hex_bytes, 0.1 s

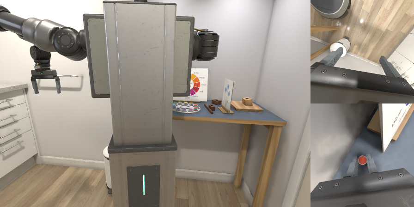R 66 319 1293, 43 85 29, 56 0 -83, 25. L -612 196 895, 0 100 0, -100 0 -9, 110. Base. Camera 1170, 0 28 96, 100 0 0

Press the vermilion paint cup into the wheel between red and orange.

7CD89377E800800800DFB800800800800800800000800800800
